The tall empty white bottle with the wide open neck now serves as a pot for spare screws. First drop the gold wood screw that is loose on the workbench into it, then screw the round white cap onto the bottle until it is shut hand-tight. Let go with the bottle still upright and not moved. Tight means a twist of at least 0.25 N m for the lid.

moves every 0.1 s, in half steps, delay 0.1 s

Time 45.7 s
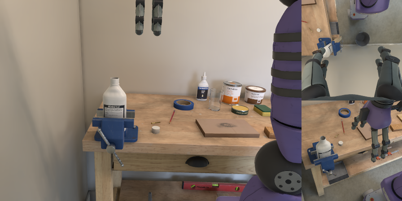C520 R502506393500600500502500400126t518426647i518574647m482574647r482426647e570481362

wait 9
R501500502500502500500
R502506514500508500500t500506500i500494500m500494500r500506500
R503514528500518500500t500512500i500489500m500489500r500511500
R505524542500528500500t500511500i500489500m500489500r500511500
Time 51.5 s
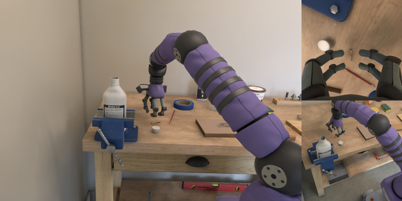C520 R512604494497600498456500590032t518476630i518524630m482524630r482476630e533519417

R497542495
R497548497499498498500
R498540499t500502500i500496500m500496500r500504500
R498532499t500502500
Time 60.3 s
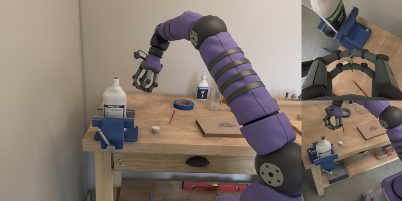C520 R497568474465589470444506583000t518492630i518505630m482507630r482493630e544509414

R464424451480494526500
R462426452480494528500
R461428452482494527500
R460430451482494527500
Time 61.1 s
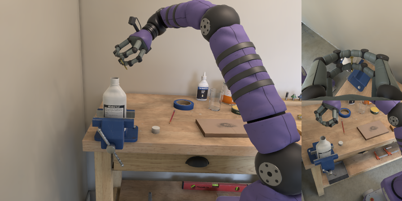C520 R478536451439557445435503576000t518492630i518505630m482507630r482493630e549502409

R460488444487496520500
R473514462491498515500
R486518479
R494514491499500502500
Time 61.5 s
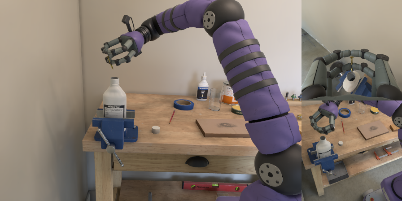C520 R470534440433543439433500574000t518492630i518505630m482507630r482493630e549499404

R497506497
R499502498
hold
R500500500
hold
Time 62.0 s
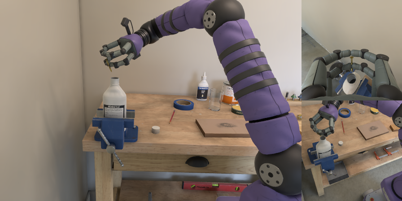C520 R469535439433542439433500574000t518492630i518505630m482507630r482493630e549499404

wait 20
R505510503
R510520506
R512528507
R515532509
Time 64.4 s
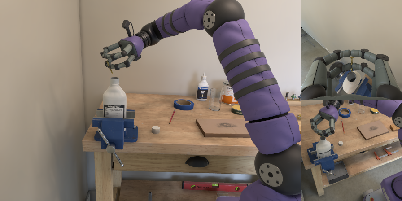C520 R470537440433542439433500574000t518492630i518505630m482507630r482493630e549499404

R513528509
R508520506i500498499
R505510503t500499500i500501500m500500499r500500499
Rt500496501i500506501m500504500r500496500
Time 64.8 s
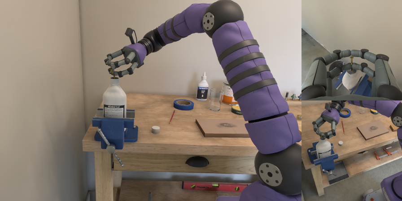C520 R472543441433542439433500574000t518492630i518505630m482507630r482493630e549500406

R500500500t500493501i500509501m500507501r500493501
Rm500507501r500493501
Ri500505500
hold
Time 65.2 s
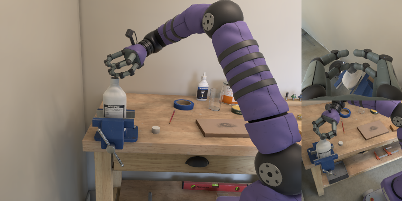C520 R473544441433542439433500574011t518486631i518513631m482513631r482487631e549500406

hold
hold
hold
hold
R510490508506498500500t500495500i500505500m500505500r500495500
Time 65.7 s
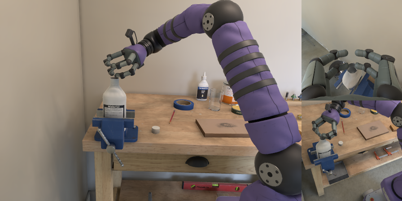C520 R473544441433542439433500574014t518485631i518515631m482515631r482485631e549500406

R523484517513496501500t500489501i500511500m500511500r500489500
R534488526521492501500t500490500
R539496531529486501500
R542502532533484501500
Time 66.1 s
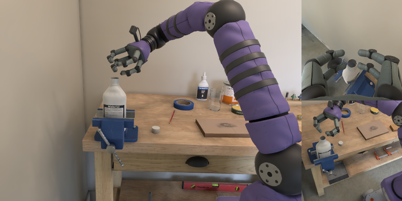C520 R477542445435548441430493571032t518476631i518523631m482523631r482477631e551500406

R541508530532484502500
R539512529531484500500
R539516529531482500500
R539518529531480498500
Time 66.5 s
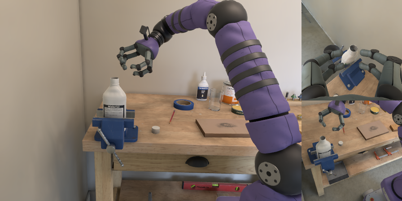C520 R486544452441561447422476558036t518474631i518526631m482526631r482474631e552500407

R537522530531480498500
R534526526531480498500
R535528524528478497500
R533530524528478497500
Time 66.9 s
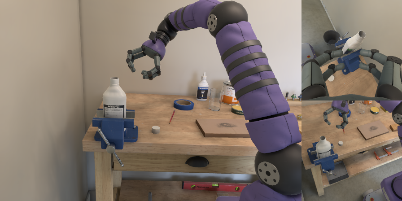C520 R495549458449573455415465538036t518474631i518526631m482526631r482474631e553500408

R531532523528478497500
R530534521528476495500
R528536521525476493500
R524540521525476493500
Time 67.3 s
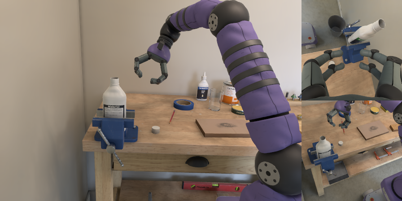C520 R503557464459584463409462514036t518474631i518526631m482526631r482474631e554500408

R523540517525474493500
R523540515523474494500
R521544515523474492500
R518546514522474490500
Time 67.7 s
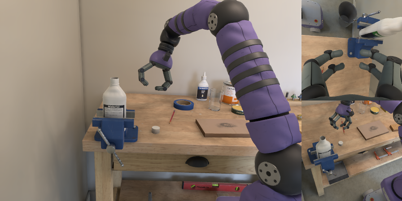C520 R508566468470591472407466489036t518474631i518526631m482526631r482474631e553499407

R516546512522474490500
R515548510522472490500
R512550507520472489500
R510550508518472489500
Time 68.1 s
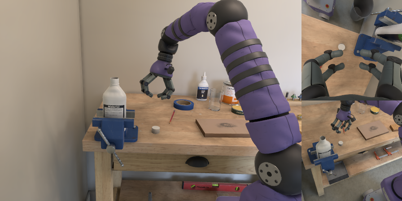C520 R512577471481597483410476464036t518474631i518526631m482526631r482474631e552499406

R508550506517472487500
R507550504517472487500
R505550503517472487500
R503546503513478488500
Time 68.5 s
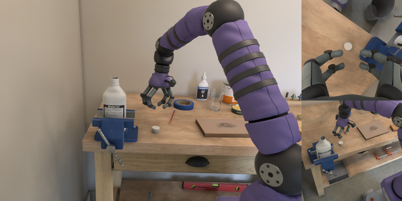C520 R515589473493600493418491443036t518474631i518526631m482526631r482474631e549499405

R502540501508486492500
R502528501
R502516501502498499500
R502508499
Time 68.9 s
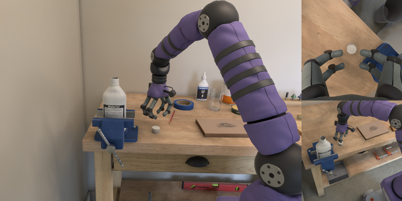C520 R515597474500600500425500433036t518474631i518526631m482526631r482474631e546500405

hold
hold
hold
R500516500
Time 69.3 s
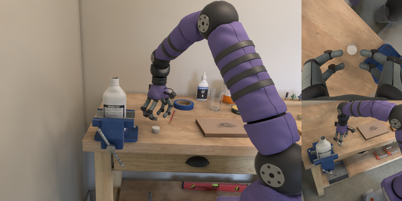C520 R516599474500600500426500433036t518474631i518526631m482526631r482474631e546501405

R500536500
R500548500499500498500e483518513
R500552500t500504500i500497500m500497500r500503500e481520513
R499546498t500504499i500497499m500497499r500503499e487516514
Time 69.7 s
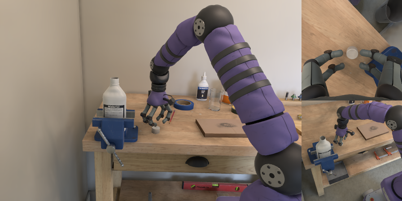C520 R515607474501600500426500433036t518474631i518526631m482526631r482474631e544503407

R502534499t500506498i500493497m500492497r500508497e493512512
R502524499t500500499i500499499m500498499r500502499e494510508
R500516500t500502499i500494498m500494498r500506498
R500508500t500499501i500501502m500502501r500498501
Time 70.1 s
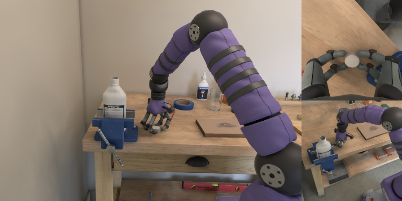C520 R516614474501600500426500433027t518478629i518521629m482520629r482479629e542506409

Ri500502502
hold
Rt500503501i500498501m500498501r500502501
Rt500505500i500495500m500496501r500504501
Rt500505500i500495500m500496500r500505500
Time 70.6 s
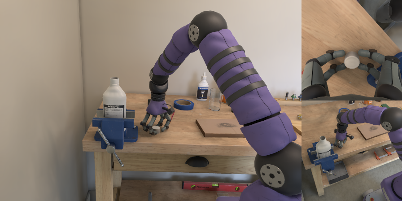C520 R516615474501600500426500433027t518479631i518522631m482521630r482478630e542506409

Rt500504500i500495500m500495500r500505500
Ri500495500m500495500r500505500
Rt500502500i500495500m500495500r500505500
Rt500499499i500498499m500498499r500502499
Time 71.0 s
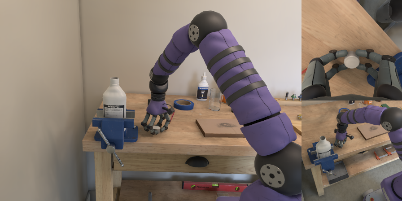C520 R516615474501600500426500433016t518484631i518516631m482516631r482484631e542506409

Rt500503497i500493495m500493495r500508495
Rt500507495i500487492m500488492r500513492
Rt500508495i500486492m500486492r500515491
Rm500487493
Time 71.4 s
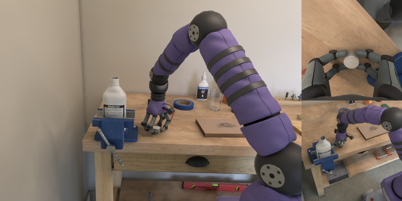C520 R516615474501600500426500433015t518484630i518515630m482515630r482484631e542506409

Rt500507496
hold
hold
R499484498498498501500
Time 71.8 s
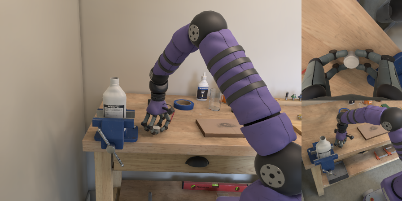C520 R516615474501600500426500433015t519484630i518515630m482515630r482484631e542506409

R498466499499494502500
R495444497502488506500
R494426493500480508500
R489414489501474510500
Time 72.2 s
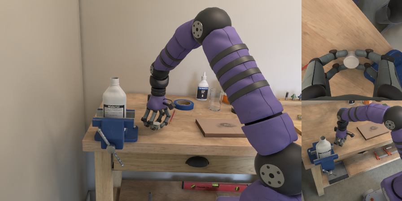C520 R515608473498600500429499429015t519484630i518515630m482515630r482484631e544503407

R484408488501474510500
R479404485501472510500
R476404481501472510500
R474408478501472512500
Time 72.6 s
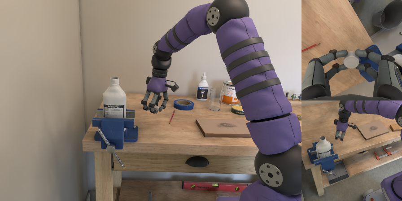C520 R511588470491600499445494416015t519484630i518515630m482515630r482484631e551496401

R471410477503472512500
R468412473503472512500
R461414469503472512500
R458418468505472511500
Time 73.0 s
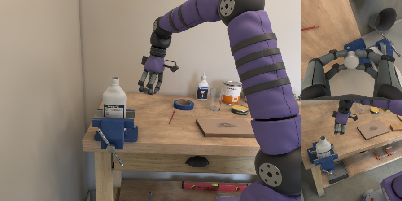C520 R504567465482598499466493406015t519484630i518515630m482515630r482484631e556491395

R453422465505472511500r500516490
R450428459505472511500
R445434457506472513500
R440442454506474513500
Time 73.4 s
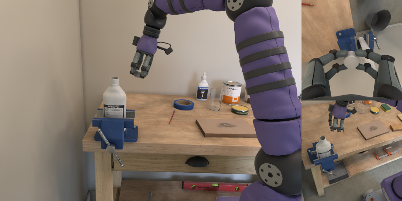C520 R494549457474597498487495401015t519484630i518515630m482515630r482484631e557489390

R437454450507476511500
R443476457506482509500
R456496468503490505500
R475506482
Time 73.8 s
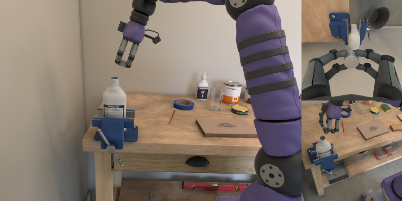C520 R480540447467594498506500400015t519484630i518515630m482515630r482484631e556488386

R490510492
R499508498
hold
R500500500
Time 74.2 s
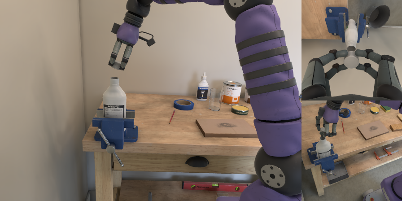C520 R477541444466594498507500400015t519484630i518515630m482515630r482484631e555488386

hold
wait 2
R502514501
R503528503
R503528503
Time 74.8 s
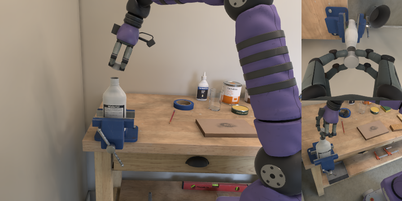C520 R477543444466594497507500400015t519484630i518515630m482515630r482484631e555488386

R502524499t500506497
R502518499
R500514500
R494508500
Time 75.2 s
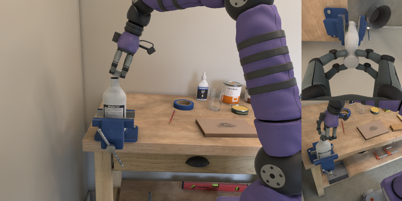C520 R477548444466594497507500400015t519484630i518515630m482514630r482484631e556488386

R487502497499498498500
R487500499500498485500
R494504500501500473500
R496506499502502468500
